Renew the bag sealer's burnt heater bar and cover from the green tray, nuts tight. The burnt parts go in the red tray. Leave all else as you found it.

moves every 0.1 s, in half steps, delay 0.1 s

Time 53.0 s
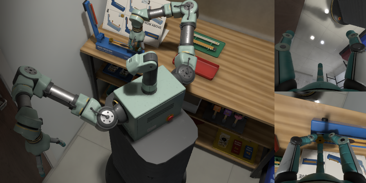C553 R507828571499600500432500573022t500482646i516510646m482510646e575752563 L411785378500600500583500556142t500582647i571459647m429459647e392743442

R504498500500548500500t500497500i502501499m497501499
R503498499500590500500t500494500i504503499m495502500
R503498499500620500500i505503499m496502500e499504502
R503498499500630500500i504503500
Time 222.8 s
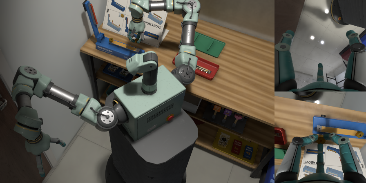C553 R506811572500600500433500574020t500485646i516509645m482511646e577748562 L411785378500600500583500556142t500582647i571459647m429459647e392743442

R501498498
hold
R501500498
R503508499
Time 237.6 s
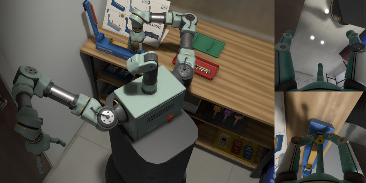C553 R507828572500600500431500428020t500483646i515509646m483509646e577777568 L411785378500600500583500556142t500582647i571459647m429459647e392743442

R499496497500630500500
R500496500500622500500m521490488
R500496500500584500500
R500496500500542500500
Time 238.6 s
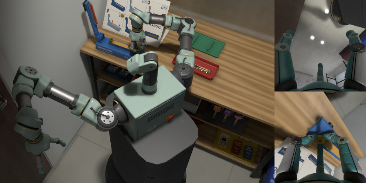C553 R507828571500600500402500517021t500482646i515509647m483510646e576783568 L411785378500600500583500556142t500582647i571459647m429459647e392743442

R503498499500490500500t500498500i502502500m498502500
R503498499500454500500t500497499i503502499m497502499
R503498499500412500500t500494499i506504499m495503500
R501498498500380500500t500494500
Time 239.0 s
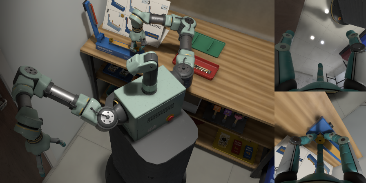C553 R507828571500600500400500509027t500479646i518510647m481511646e576782568 L411785378500600500583500556142t500582647i571459647m429459647e392743442

R501498498500372500500m498501500
R501498498500370500500m499501500
R503498499500370500500
R503498499500370500500
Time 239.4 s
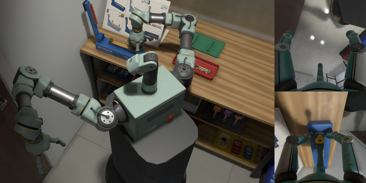C553 R507828571500600500421500438037t500474646i523513646m477513646e577778568 L411785378500600500583500556142t500582647i571459647m429459647e392743442

R503498499500370500500
R501498498500370500500
R501496498500370500500
R501496498500370500500
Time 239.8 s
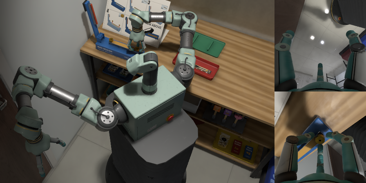C553 R507828572500600500490500401038t500473646i523513646m477514646e577773567 L411785378500600500583500556142t500582647i571459647m429459647e392743442

R503496499500370500500
R503498499499370502500
R501498498499370502500
R501498498500372500500
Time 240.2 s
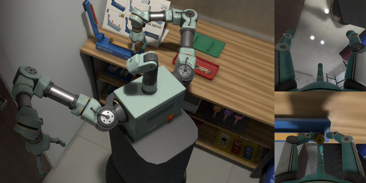C553 R507828572500600500565500424038t500473646i523513646m477514646e577769567 L411785378500600500583500556142t500582647i571459647m429459647e392743442

R501498498502370501500
R503498499502370501500
R504498498500370500500
R503496499500370500500
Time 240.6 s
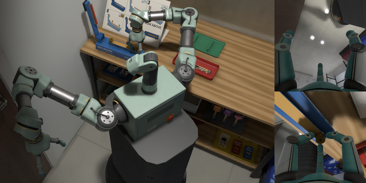C553 R507828571500600500600500493038t500473646i523513646m477514646e577766566 L411785378500600500583500556142t500582647i571459647m429459647e392743442

R501496498500370500500
R501498498500370500500
R501498498500370500500
R501498498500370500500
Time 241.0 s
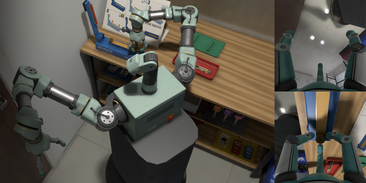C553 R507828571500600500574500567038t500473646i523513646m477514646e577763566 L411785378500600500583500556142t500582647i571459647m429459647e392743442

R503498499500370500500
R503498499500370500500
R503498499500370500500
R501498498500370500500
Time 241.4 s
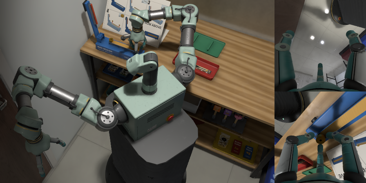C553 R507828571500600500503500600038t500473646i523513646m477514646e577760565 L411785378500600500583500556142t500582647i571459647m429459647e392743442

R501496498500378500500
R501496498500416500500
R503498499500458500500
hold
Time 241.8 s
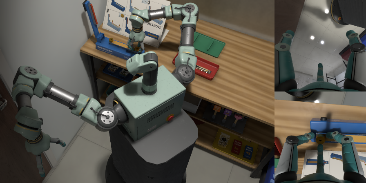C553 R507828571500600500436500577038t500473646i523513646m477514646e576758565 L411785378500600500583500556142t500582647i571459647m429459647e392743442

hold
hold
R501498498500502500500t500504500i497498500m503498500
R500498500498504499500
Rt500505500i497498500m503498500
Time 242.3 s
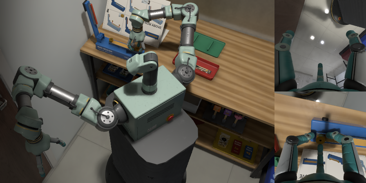C553 R507828572500600500432500574037t500474646i523513646m477513646e576758565 L411785378500600500583500556142t500582647i571459647m429459647e392743442

Rt500505500i497498500m503498500
Rt500504500i497498500m503498500
R503498499500508500500t500499500i496498500m503498500
R503498499502544501500t500499500m503498501
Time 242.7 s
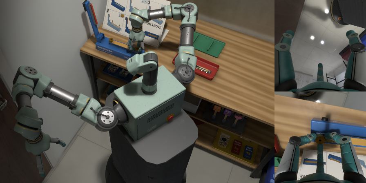C553 R507828572500600499433501575027t500480647i519511646m481511646e576758565 L411785378500600500583500556142t500582647i571459647m429459647e392743442

R503498499500588500500i496498501m504498501
R501498498500618500500i500501500m504498500
R503498499500628500500t500504499i496498498m504497498
R502498497500630500500t500510496i488494493m511492493
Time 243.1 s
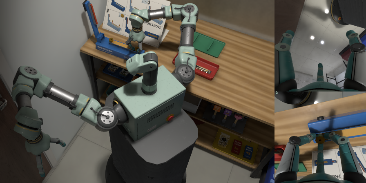C553 R507828572500600499470501595025t500478647i518510647m483511648e576759565 L411785378500600500583500556142t500582647i571459647m429459647e392743442

R502498497500630500500t500515493i482490489m518487488
R502496497500630500500t500516492i481489489m519486487
R502496497500630500500m518486488
R502496497500630500500
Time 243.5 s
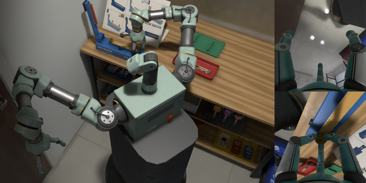C553 R507829572500600499548501588021t500481646i515509645m486511646e577762566 L411785378500600500583500556142t500582647i571459647m429459647e392743442

R502494497500630500500
R501494498500630500500
R499494497500630500500e493510503
R499496497500630500500
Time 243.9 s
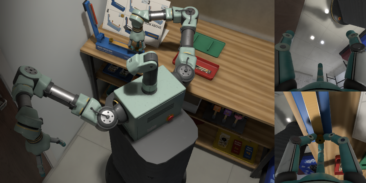C553 R507829572500600499596500527021t500481646i515509645m486511646e577765566 L411785378500600500583500556142t500582647i571459647m429459647e392743442

R501494498500630500500
R501494498501630498500
R501494498501630498500
R501494498501630498500
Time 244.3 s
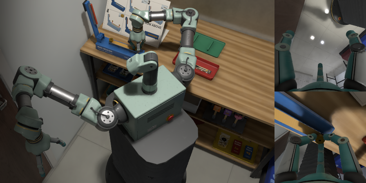C553 R507829572500600500586500450020t500481646i515509645m486511646e578768567 L411785378500600500583500556142t500582647i571459647m429459647e392743442

R501494498502630501500
R500496500502630501500
R500494500502630501500
R500494500500630500500
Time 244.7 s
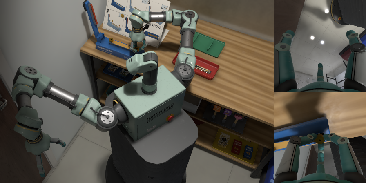C553 R507829571500600500524500403021t500481646i515509645m486511646e577771567 L411785378500600500583500556142t500582647i571459647m429459647e392743442

R502494501500630500500
R502494501500630500500
R503494499500630500500
R503494499500630500500
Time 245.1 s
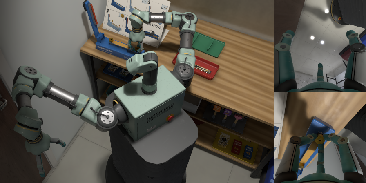C553 R507829572500600500447500415021t500481646i515509646m486511646e577776568 L411785378500600500583500556142t500582647i571459647m429459647e392743442

R503494499500630500500m517486489
R503494499500630500500
R503494499500624500500
R503494499500586500500
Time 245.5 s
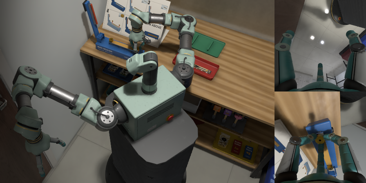C553 R507829572501600500402501479021t500481646i515509646m486511646e576780568 L411785378500600500583500556142t500582647i571459647m429459647e392743442

R504494498500544500500
R504494498
hold
hold
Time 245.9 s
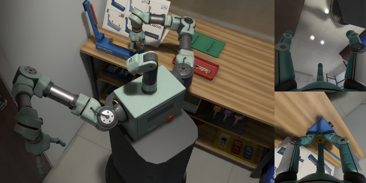C553 R507829572501600500402501518021t500481646i515509646m486511646e576783568 L411785378500600500583500556142t500582647i571459647m429459647e392743442

R504494498500496500500t500508496i491494495m509492495
Rt500499500i499500500m501500500
R504494498500496500500t500498500i501501500m499501500
R504496498500490500500t500497500i502501500m498501500
R503498499500454500500t500497500i503501499m497501499
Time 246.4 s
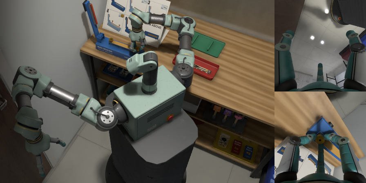C553 R507828572500600500401500516024t500479646i516511646m484513647e576782568 L411785378500600500583500556142t500582647i571459647m429459647e392743442

R503498499500412500500t500496500i505502500m494502499
R503498499500380500500i505502500m494501499
R501498498500372500500t500497500m495500500
R501498498500370500500i503501501
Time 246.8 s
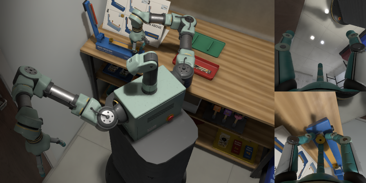C553 R507828572501600500404501474033t500475646i520513646m479514646e576780568 L411785378500600500583500556142t500582647i571459647m429459647e392743442

R501498498500370500500
R501498498500370500500
R501498498500370500500
R503498499500370500500
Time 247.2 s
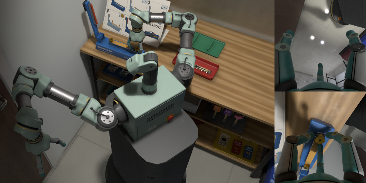C553 R507828572501600500452501412037t500473646i523513647m477513646e577775568 L411785378500600500583500556142t500582647i571459647m429459647e392743442

R503496499499370502500
R503496499499370502500
R501498498500370500500
R501498498500370500500
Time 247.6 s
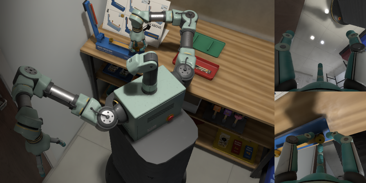C553 R507828572500600500530500405037t500473646i523513647m477513646e577771567 L411785378500600500583500556142t500582647i571459647m429459647e392743442

R501498498500370500500
R503496499500372500500
R503498499500372500500
R501496498499370502500
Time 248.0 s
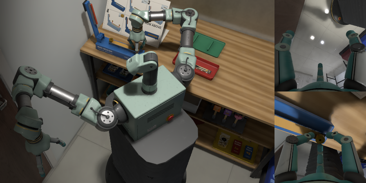C553 R507828572500600500589500455037t500473646i523513647m477513646e577767567 L411785378500600500583500556142t500582647i571459647m429459647e392743442

R501498498499370502500
R501498498499370502500
R503498499500370500500
R503498499502370501500
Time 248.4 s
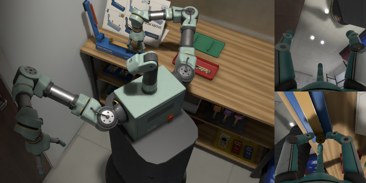C553 R507828572500600499595500532037t500473646i523513647m477513646e577764566 L411785378500600500583500556142t500582647i571459647m429459647e392743442

R503498499502370501500
R501498498500370500500t500500501
R501496498500370500500
R501496498500370500500
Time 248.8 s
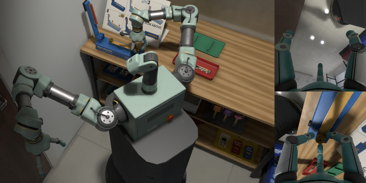C553 R507828572500600500542500591038t500473646i523513647m477513646e577761566 L411785378500600500583500556142t500582647i571459647m429459647e392743442

R503496499500370500500
R501498498500370500500
R501498498500378500500
R500498500500416500500
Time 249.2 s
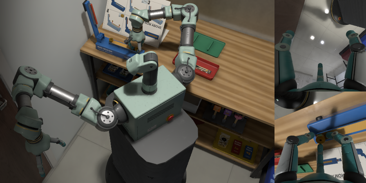C553 R507828572500600500464500593038t500473647i523513647m477513646e576758565 L411785378500600500583500556142t500582647i571459647m429459647e392743442

R503498499500458500500
hold
hold
hold
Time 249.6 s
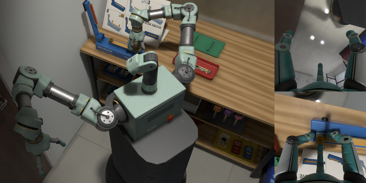C553 R507828572500600500432500574038t500473647i523513647m477513646e576757565 L411785378500600500583500556142t500582647i571459647m429459647e392743442

R503500499500502500500t500505500i496498500m503498501
R503500499500504500500t500506500i495497500
Rt500506500m504498500
Rt500506500i495497500m505497500
Rt500506500i495497500m505497500
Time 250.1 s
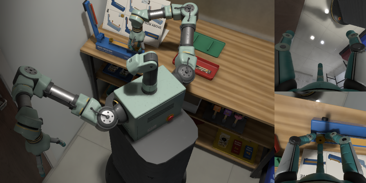C553 R507829572500600500433500575029t500479647i519511647m479512647e576758565 L411785378500600500583500556142t500582647i571459647m429459647e392743442

R501498498500508500500t500501500i499499500m505497500
R501498498500544500500t500503499i497498499m502499499
R501500498500588500500t500509496i490494495m509495495
R501500498500618500500t500514493i484491491m514491491
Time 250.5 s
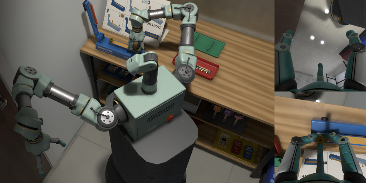C553 R507828572500600500439500579024t500481648i518510648m483510648e576758565 L411785378500600500583500556142t500582647i571459647m429459647e392743442

R501498498500628500500i484491491m515490491
R501496498500630500500t500515493i482490490m516489491
R503496499502630501500t500516492i481489489m517488490
R503496499502630501500t500517491i479488487m519487488e499508502
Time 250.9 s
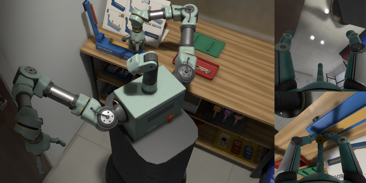C553 R507829572500600499510501600021t500482647i517509647m484510646e576761566 L411785378500600500583500556142t500582647i571459647m429459647e392743442

R503496499502630501500i479488488
R503496499500630500500m518488489
R503496499500630500500i479489488
R503496499500630500500
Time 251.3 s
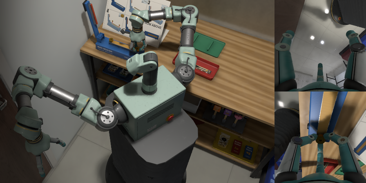C553 R507829571500600500578500562021t500482647i517509647m484510646e577763566 L411785378500600500583500556142t500582647i571459647m429459647e392743442

R503496499500630500500
R503496499500630500500
R503496499500630500500
R503496499500632500500
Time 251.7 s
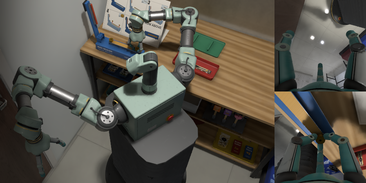C553 R507829572500600500599500488021t500482647i516509646m484509646e577766566 L411785378500600500583500556142t500582647i571459647m429459647e392743442

R503496499500630500500
R504496498500630500500
R504496498500630500500
R504496498500630500500
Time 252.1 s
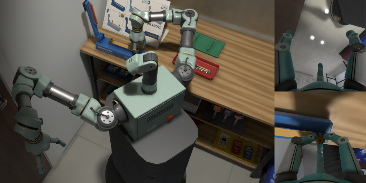C553 R507829572500600500560500420021t500482647i516510646m484509646e577769567 L411785378500600500583500556142t500582647i571459647m429459647e392743442

R504496498500630500500
R504496498500630500500
R504496498500630500500m519487489
R504496498498630499500
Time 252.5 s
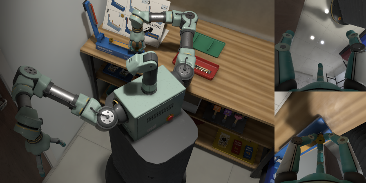C553 R507829572500600501484500401021t500482647i516509646m484510646e577773567 L411785378500600500583500556142t500582647i571459647m429459647e392743442

R504496498498630499500
R503496495498630499500
R503496495500632500500t500517492i477491487m516486489
R503496495500632500500
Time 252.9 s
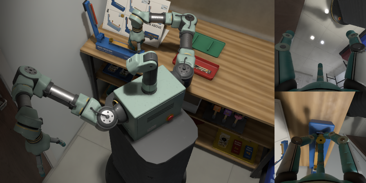C553 R507829572500600500418500442021t500483646i519507647m486511646e577778568 L411785378500600500583500556142t500582647i571459647m429459647e392743442

R502496497500624500500i476496488m515481488
R499496497500586500500i476501489m513477488
R498496499500544500500i475504489m510474488
Ri475505489m509472488
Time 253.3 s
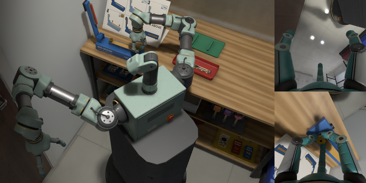C553 R507829572500600500401500512020t500484646i518500645m489517646e576782568 L411785378500600500583500556142t500582647i571459647m429459647e392743442

Rt501516492i474506490m509471488
Rt501516492i474508490
Rt501512494i480504492m510480491
R500494500500502500500t500504498i494500498m504494498
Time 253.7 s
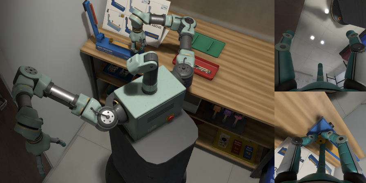C553 R507829571501600500401501517020t500484646i517501646m488515646e576783568 L411785378500600500583500556142t500582647i571459647m429459647e392743442

R500494500500504500500t500499500i501500500m500501500
Rt500498500i502501500m498501500
Rt500497500i502503500m497501500
R501490498t500497500i502503500m496502500
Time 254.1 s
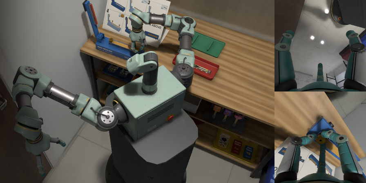C553 R507829572501600500402501519024t500481647i520500646m488517646e576782568 L411785378500600500583500556142t500582647i571459647m429459647e392743442

R501484498t500489499i509510500m489502500
R501472498t500490500i507512501m490499501
R501464498t500493500i504510501m492498501
R495460504500494500500m496498500
